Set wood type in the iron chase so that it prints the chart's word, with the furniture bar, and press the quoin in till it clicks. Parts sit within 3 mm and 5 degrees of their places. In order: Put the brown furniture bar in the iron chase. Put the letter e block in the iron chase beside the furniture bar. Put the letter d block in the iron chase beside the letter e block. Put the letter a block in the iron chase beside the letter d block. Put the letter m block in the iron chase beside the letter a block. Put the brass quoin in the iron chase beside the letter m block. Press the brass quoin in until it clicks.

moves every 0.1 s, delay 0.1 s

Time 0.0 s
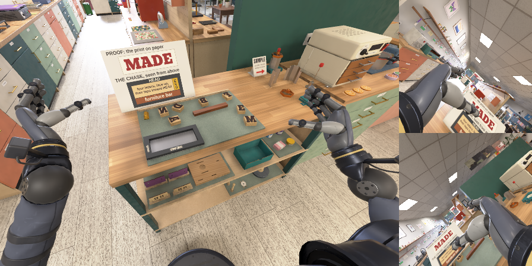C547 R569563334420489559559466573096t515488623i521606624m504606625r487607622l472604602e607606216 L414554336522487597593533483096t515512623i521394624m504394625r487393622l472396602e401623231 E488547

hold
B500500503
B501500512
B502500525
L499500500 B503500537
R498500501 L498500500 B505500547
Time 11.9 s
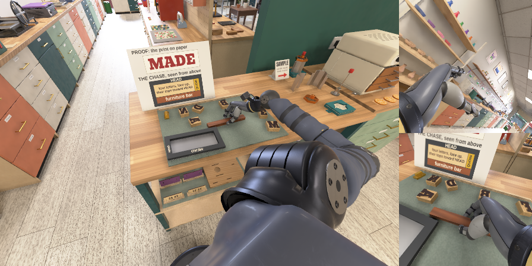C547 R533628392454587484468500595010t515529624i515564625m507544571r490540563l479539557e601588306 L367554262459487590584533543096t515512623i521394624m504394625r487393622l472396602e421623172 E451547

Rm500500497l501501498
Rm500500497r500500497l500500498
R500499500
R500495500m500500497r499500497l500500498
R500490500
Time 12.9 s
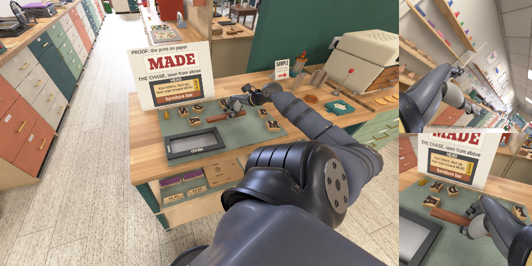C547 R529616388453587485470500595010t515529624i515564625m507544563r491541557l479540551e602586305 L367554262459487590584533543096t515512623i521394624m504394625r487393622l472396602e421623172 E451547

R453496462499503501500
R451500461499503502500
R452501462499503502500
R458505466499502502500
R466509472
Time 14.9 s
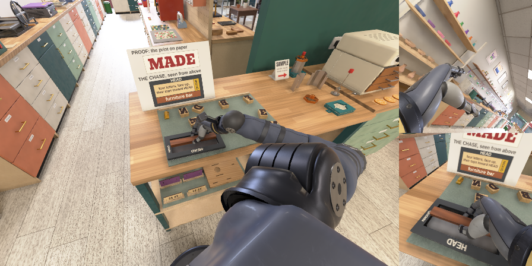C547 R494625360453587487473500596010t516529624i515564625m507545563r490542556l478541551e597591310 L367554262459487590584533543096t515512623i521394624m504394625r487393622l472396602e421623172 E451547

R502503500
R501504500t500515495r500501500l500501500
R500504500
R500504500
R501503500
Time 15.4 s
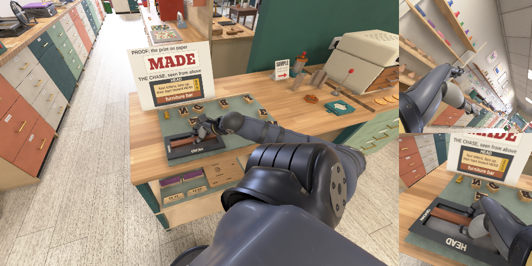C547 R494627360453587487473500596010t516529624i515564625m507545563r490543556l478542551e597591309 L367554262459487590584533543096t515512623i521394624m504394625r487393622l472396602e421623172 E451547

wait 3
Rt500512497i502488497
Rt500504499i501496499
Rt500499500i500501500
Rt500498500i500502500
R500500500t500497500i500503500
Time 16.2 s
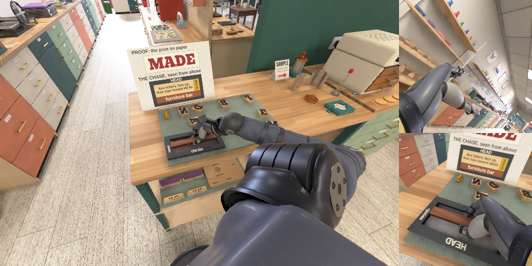C547 R494627360453587487474500596013t516528624i515567625m507545563r490543556l478542551e597591309 L367554262459487590584533543096t515512623i521394624m504394625r487393622l472396602e421623172 E451547

hold
Rt500498500i500501500m500500501
Rt500498500m500499505r500500503l500499501
R500500500501500500500i500501500m500498507r500499504l501498505
R500498499507500502500m499499507r500498507l500499504
R500497497512500503500t500499500m499500506l501499505
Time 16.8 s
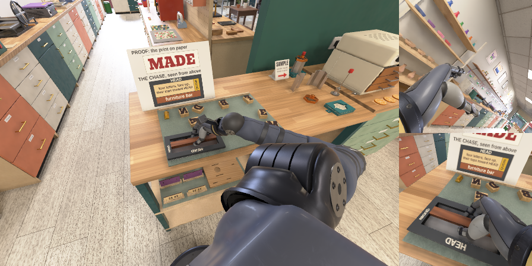C547 R494627361453587489474498596017t516525624i515569625m507543569r490542560l478540554e597593307 L367554262459487590584533543096t515512623i521394624m504394625r487393622l472396602e421623172 E451547

R500496496515500504500i500501500m500500502r500500503l501499504
R500496498515500504500m500500502r500500502
R499498503509501503500m500500502r500500502l500500502
R497499509l500500501
R497500511r500499501e498498511
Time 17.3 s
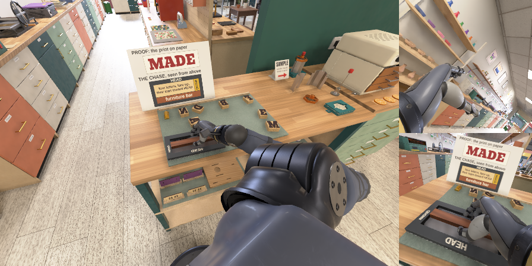C547 R494625362448585508475476594018t516524624i515570625m506543573r490541565l479539559e596600298 L367554262459487590584533543096t515512623i521394624m504394625r487393622l472396602e421623172 E451547

R498501510
R498500506
R499499503t499500500
R500499499
R501499495
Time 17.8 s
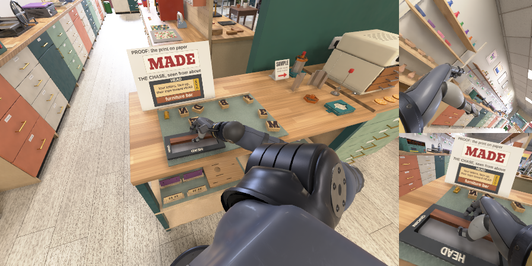C547 R493625365448585508475476594019t515523624i515570625m506543574r490540566l479539559e596599301 L367554262459487590584533543096t515512623i521394624m504394625r487393622l472396602e421623172 E451547

hold
R501500498
hold
hold
R500496500
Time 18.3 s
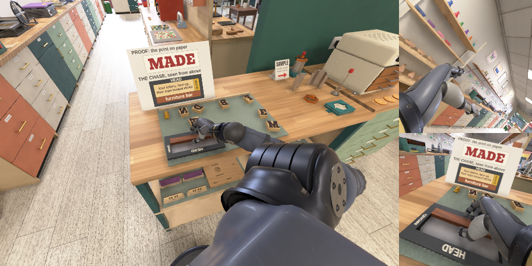C547 R493625364448585508475476594019t515523624i515570625m506543574r490540566l479539559e596599300 L367554262459487590584533543096t515512623i521394624m504394625r487393622l472396602e421623172 E451547

R500492500
R502485501
R507480503499500499500t500494500i500505500
R522483511492502495500t500486500i500514500
R538490520485504490500t500486500i499514500
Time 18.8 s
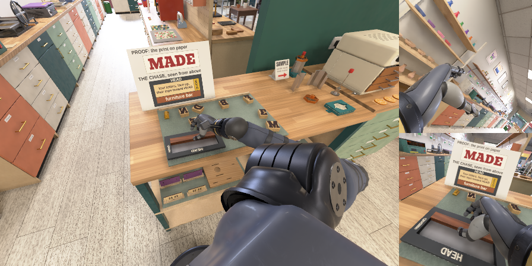C547 R496618365449586506475478594023t515520624i515574625m506543574r490540566l479539559e600592303 L367554262459487590584533543096t515512623i521394624m504394625r487393622l472396602e421623172 E451547

R547495525483505489500i500509500e509478508
R550497526485505491500i500503500e503493500
R551499525488505494500e500505494
R552500524491505496500e501506492
R553500524494506499500e503503490
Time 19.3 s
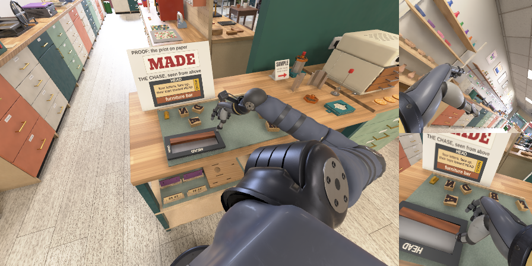C547 R523616377462591486483508598041t515508624i515585625m506543574r490540566l479539559e602588303 L367554262459487590584533543096t515512623i521394624m504394625r487393622l472396602e421623172 E451547

R554501524497506501500
R553501524499505502500
R553500524501505503500
R553500523502506504500
R554501523503506505500
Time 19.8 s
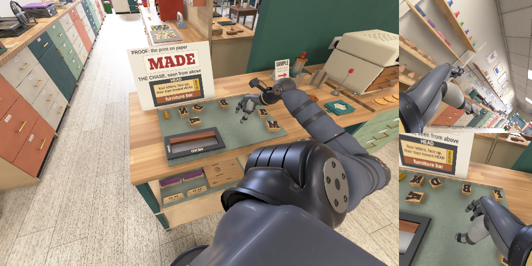C547 R552616390457589487493511599041t515508624i515585625m506543574r490540566l479539559e602590299 L367554262459487590584533543096t515512623i521394624m504394625r487393622l472396602e421623172 E451547

R554501523504506506500e498503500
R552501522504505507500e498501504
R546502520506505507500
R539504517506504507500
R528507511504502504500
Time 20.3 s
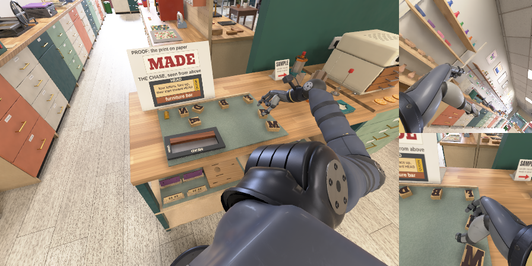C547 R579617402445583499502502600041t515508624i515585625m506543574r490540566l479539559e600592301 L367554262459487590584533543096t515512623i521394624m504394625r487393622l472396602e421623172 E451547

R517507507
R508505504
R503502502
hold
R500500500
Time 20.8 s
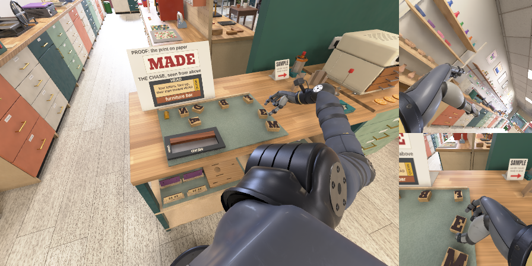C547 R586619405443582501502500600041t515508624i515585625m506543574r490540566l479539559e599592303 L367554262459487590584533543096t515512623i521394624m504394625r487393622l472396602e421623172 E451547

hold
hold
R494506499500502500500
R489512499500503500500
R490513499
R493512499t500502500i500499500
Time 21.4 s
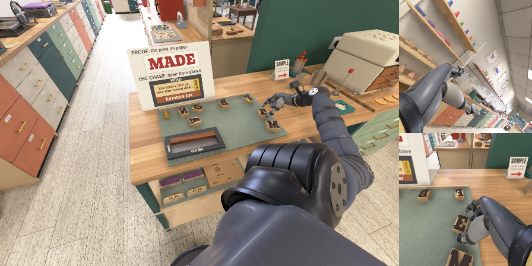C547 R583623405443582503505500600041t515508624i515585625m506543574r490540566l479539559e598595302 L367554262459487590584533543096t515512623i521394624m504394625r487393622l472396602e421623172 E451547

R496510500t500507500i500494500
R499507500t500503500i500497500
Rt500507500i500494500m500500499
R500501500t500499500i500501500m500501500
R500500500t500502500i500496500
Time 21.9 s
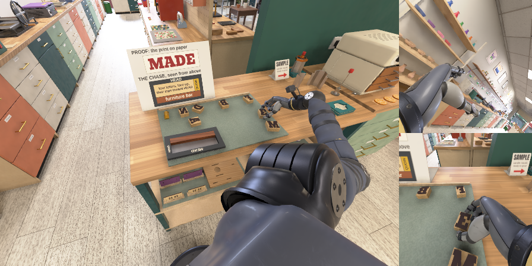C547 R582627405443582503505500600032t515514624i515580625m506543573r490540566l479539559e598596301 L367554262459487590584533543096t515512623i521394624m504394625r487393622l472396602e421623172 E451547

Rt500504500i500495500m500500501
Ri500495500
Rt501500500i500499500
Rt501507499i501493499m500500499r500500499
Rt501513498i501486498m500500497r500500497l500500497
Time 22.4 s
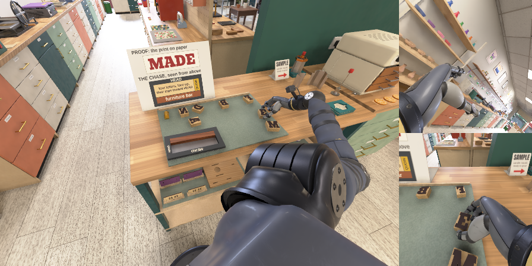C547 R582627405443582503505500600031t515515624i515578625m506544574r490540566l479539559e598596301 L367554262459487590584533543096t515512623i521394624m504394625r487393622l472396602e421623172 E451547

Rt501518497i502483497l501500497
Rm500500497r500500497
Rt501518497i502482497m500500497r500500497l501501498
Rm500500497l501501498
Rm500500497r500500497l500500498
R500499500m500500497l500500498
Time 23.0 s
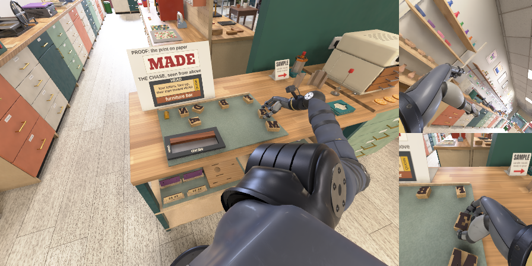C547 R582627405443582503505500600029t515516624i515576625m506544569r490540561l479540555e598596301 L367554262459487590584533543096t515512623i521394624m504394625r487393622l472396602e421623172 E451547

R500495500m500500497r500501497l500500498
R500490500
R499482499m500500497r500501498l500501498
R496476497
R481477487499497500500e507494491
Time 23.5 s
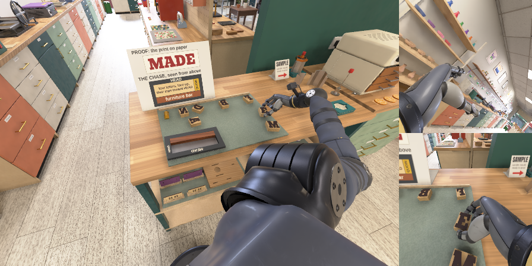C547 R582621405443582503505500600029t515516624i515576625m506544564r490541557l479541552e599594301 L367554262459487590584533543096t515512623i521394624m504394625r487393622l472396602e421623172 E451547

R464483476498495500500m500501499r499501499l500501499e507498484
R454491469498493500500e504504480
R449497466498492500500e502506481
R447500465498492500500r500502499
R448500465498493500500
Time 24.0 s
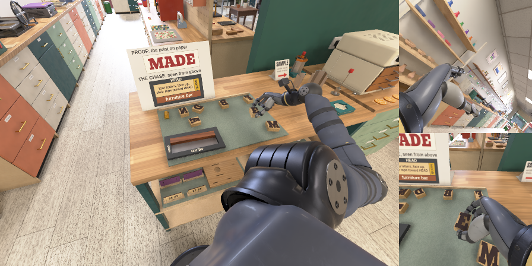C547 R560615390444583494494503600029t515516624i515576625m506545563r490542556l478542551e601595291 L367554262459487590584533543096t515512623i521394624m504394625r487393622l472396602e421623172 E451547

R447500465497492501500
R447500465497492501500
R447500466498492500500
R449500467498492500500e500499501
R455501470498493500500
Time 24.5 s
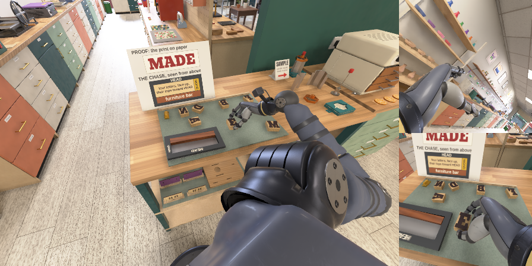C547 R531615371446582483480507598029t515516624i515576625m506545563r490543555l478542550e601597289 L367554262459487590584533543096t515512623i521394624m504394625r487393622l472396602e421623172 E451547

R462503474498495500500
R472506482499497501500
R483508489
R492506494
R497502498500500500500
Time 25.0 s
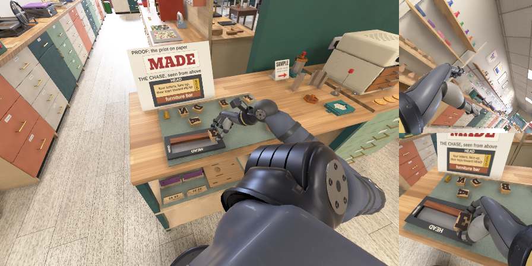C547 R515618360447582478474509596029t515516624i515576625m506545563r490543555l478542550e599599289 L367554262459487590584533543096t515512623i521394624m504394625r487393622l472396602e421623172 E451547

hold
R500500500
hold
hold
R500505501
R500509502
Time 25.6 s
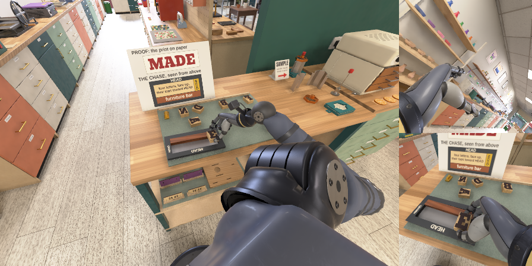C547 R514619360447582478474509596029t515516624i515576625m506545563r490543555l478542550e599599289 L367554262459487590584533543096t515512623i521394624m504394625r487393622l472396602e421623172 E451547

R500509502
R500508502
R500504502
R500501503
R500501501505500501500
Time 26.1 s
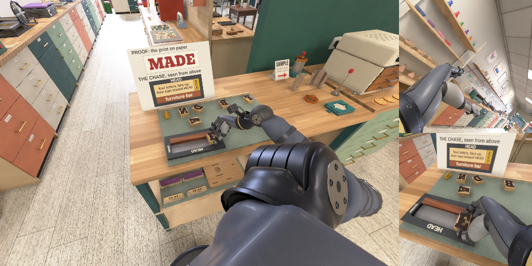C547 R514622361447582478474509596029t515516624i515576625m506545563r490543555l478542550e599600289 L367554262459487590584533543096t515512623i521394624m504394625r487393622l472396602e421623172 E451547

R501503499509500502500
R503503498507500502500
R504503499504500501500
R503503499503500501500
R500502499503500501500
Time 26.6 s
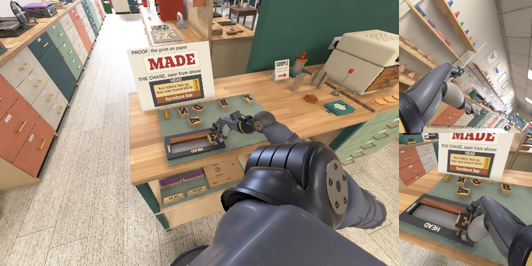C547 R516624361444582487474497596030t515516624i515576625m506545563r490543555l478542550e598602282 L367554262459487590584533543096t515512623i521394624m504394625r487393622l472396602e421623172 E451547

R500502499
hold
hold
Rt501514498i501487498
Rt500505500i500496500
Rt500499500i500501500
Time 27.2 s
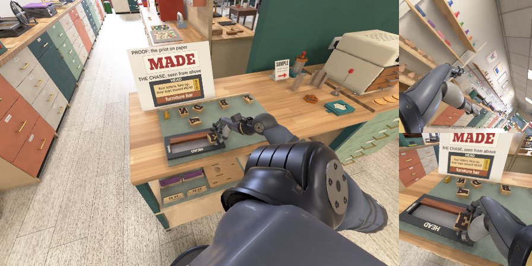C547 R516624361444582489474495596030t515516624i515576626m506545563r490543555l478542550e598603281 L367554262459487590584533543096t515512623i521394624m504394625r487393622l472396602e421623172 E451547

Rt500498500i500502500
Rt500497500i500503500
Rt499496500i500504500
Rt499496500
Rt499496500i500503500
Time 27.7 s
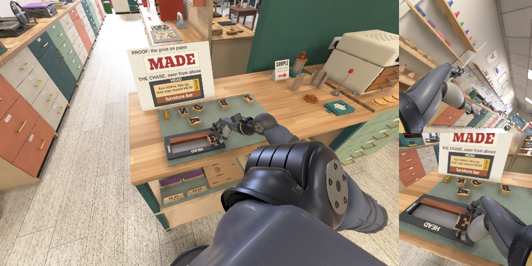C547 R516624361444582489474495596036t516512624i515581626m506545563r490543555l478542550e598603281 L367554262459487590584533543096t515512623i521394624m504394625r487393622l472396602e421623172 E451547

R500501499t499496500i500502500
R500498499
R499493500t498497500
R498485504t499500500m500499502r500499502l500499501
R497480508500502500500t500498500i500503500m500499506r500498504l500499503
R495486511499514500500t501499500m500498507r500497505l501498506
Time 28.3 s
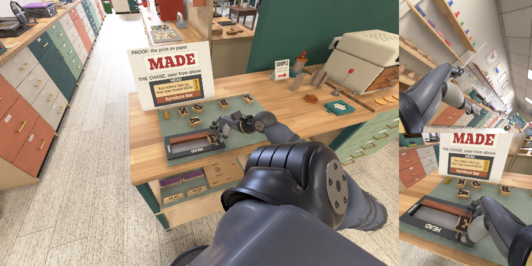C547 R515620362444582489474496597039t515509624i515583626m506544564r490543557l478541551e598602284 L367554262459487590584533543096t515512623i521394624m504394625r487393622l472396602e421623172 E451547

R494494513499526500500t500499500m500499507r500499506l500499504
R492498515499533500500m500500505r500499503l500500502
R490498518499536500500m500501504r500500502l500500502
R489499521499537501500r500500502
R489500523499537500500r500500502
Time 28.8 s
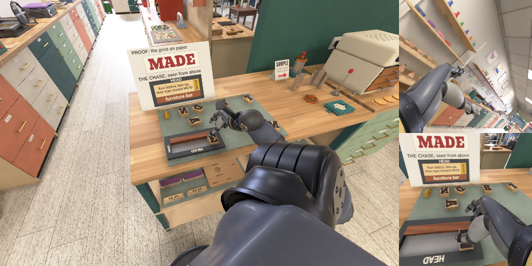C547 R511617372445582517527498596042t515508624i515585626m506543574r490540563l478540557e581617292 L367554262459487590584533543096t515512623i521394624m504394625r487393622l472396602e421623172 E451547

R488500523499537500500r500500502l501500502e448521539
R487499523499537500500r500500502e444515541
R487500523499536500500e440510539
R487500523499536500500l500499501e436506535
R487500524499537499500e425504525
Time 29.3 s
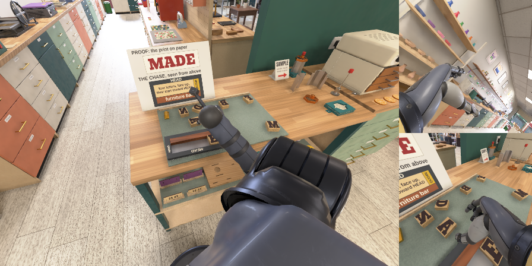C547 R506616385467582548583500556042t515508624i515586626m506543574r490540566l479540559e550624311 L367554262459487590584533543096t515512623i521394624m504394625r487393622l472396602e421623172 E451547

R487499524500537499500e416501514
R486499524500536500500e412493507
R486500524500536500500e414482507
R487501523500537499500e422471511
R488502522500535499500e433461516
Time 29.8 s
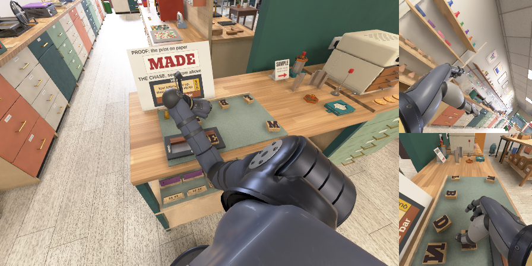C547 R501616399505582557599501490042t515508624i515586626m506543574r490540566l478539560e505618318 L367554262459487590584533543096t515512623i521394624m504394625r487393622l472396602e421623172 E451547

R489502520500530500500e449458519
R491502518500523500500e465459520
R493505516500512500500e479470515
R494508515e491482510
R496507510500500500500
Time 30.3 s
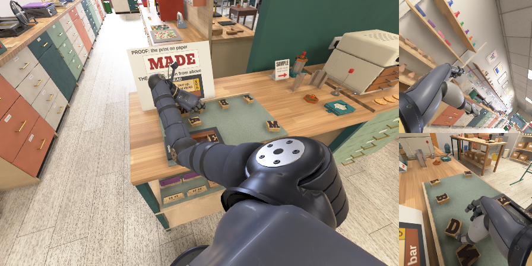C547 R496618409529582549586500450042t515508624i515586626m506543574r490540566l478539560e488599327 L367554262459487590584533543096t515512623i521394624m504394625r487393622l472396602e421623172 E451547

hold
R500501501
hold
hold
hold
R503506505
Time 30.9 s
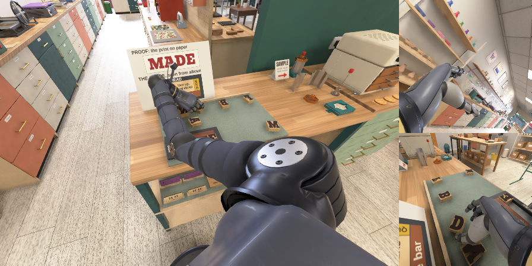C547 R496619411529582550587500450042t515508624i515586626m506543574r490540566l478539560e488598328 L367554262459487590584533543096t515512623i521394624m504394625r487393622l472396602e421623172 E451547

R507512509
R507514509
R505512506t500503500i499497500
R502509503t501505500i500496500
R500506500t500503500i500498500
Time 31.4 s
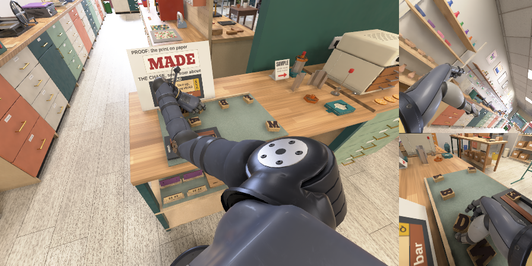C547 R498626415529582550587500450038t515510624i515583626m506543574r490540566l478539560e490598330 L367554262459487590584533543096t515512623i521394624m504394625r487393622l472396602e421623172 E451547

R500503500t500506500i500495500m500500499l501500499
Rt500499500i499500500m500500501l501500500
Rt500499500i500501500m500500501
Rt500503500i500496500
Rt500510500i500493500
Rt500502500i500498500m500500499
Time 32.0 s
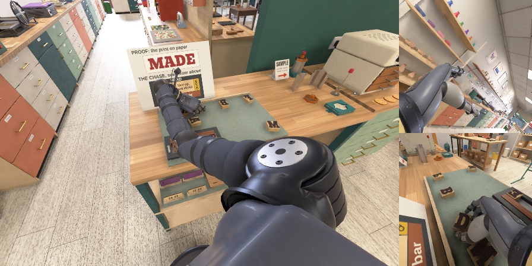C547 R498626415529582550587500450032t515514624i515579626m506543575r490540566l479539560e490598330 L367554262459487590584533543096t515512623i521394624m504394625r487393622l472396602e421623172 E451547

Rt500507499i501493499m500500498r500500499l500500499
Rt501513498i502486498m500500497r500500497l500500497
Rt501517497i502483497m500500497
Rm500500497r500500497l501500497
Rt501518497i501482496m500500497r500500497l501501497
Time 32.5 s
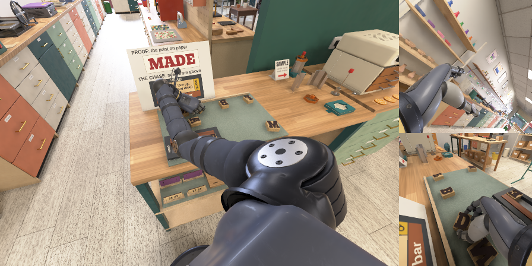C547 R498626415529582550587500450029t515517624i515577625m506544571r490540563l479539557e490598330 L367554262459487590584533543096t515512623i521394624m504394625r487393622l472396602e421623172 E451547

Rm500500497
Ri502482497m500500497r500500497l500500498
Rm500500497l500500498
Rm500500497r500501497l500500498
R500496500
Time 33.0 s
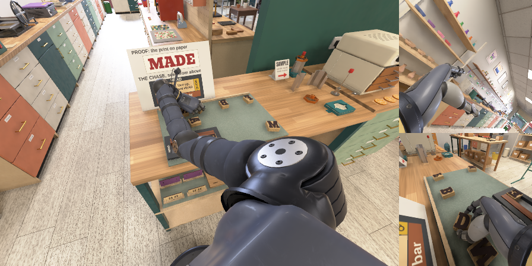C547 R498626415529582550587500450029t515517624i515577625m506544566r490540559l479540553e490598330 L367554262459487590584533543096t515512623i521394624m504394625r487393622l472396602e421623172 E451547

R500490500m500500497r500501498l500501499
R500481499
R500476497500498500500
R502479490500491500500t502518497m500501499r499501499l500501499
R504485482500482500500
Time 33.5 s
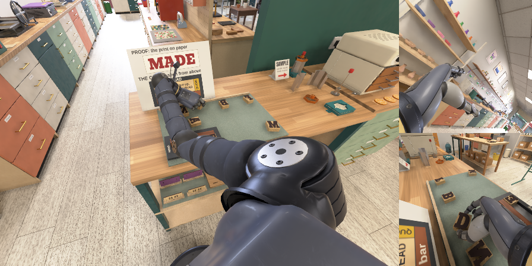C547 R498617413525582551589500455029t515517624i515577625m506544563r490542557l478541551e490600328 L367554262459487590584533543096t515512623i521394624m504394625r487393622l472396602e421623172 E451547

R505492478500474500500
R506496477500469500500
R507499475500467499500
R507500474501466499500
R506500474501467500500
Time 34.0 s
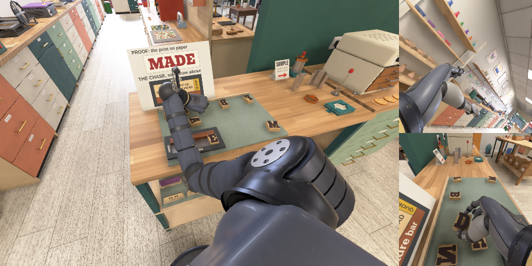C547 R500615400493582557599500512029t515517624i515577625m506545563r490542556l478541551e501622307 L367554262459487590584533543096t515512623i521394624m504394625r487393622l472396602e421623172 E451547

R507499474500467500500e538524472
R507500475500467500500e555521483
R507500476500467500500e572516492
R507500476499466501500e577508497
R506500475497466501500e564502494
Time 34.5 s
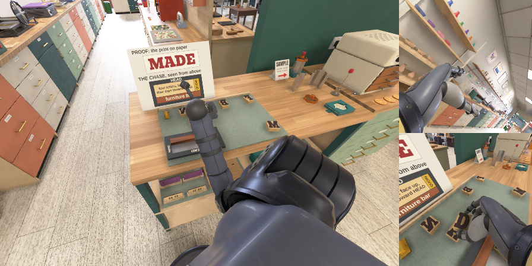C547 R502615386461582542573500568029t515517624i515577625m506545563r490542556l478541551e533632298 L367554262459487590584533543096t515512623i521394624m504394625r487393622l472396602e421623172 E451547

R505499475497466501500e549499490
R504499476497467501500e541497489
R505500477497467501500
R505500479497466502500
R505500481497466502500
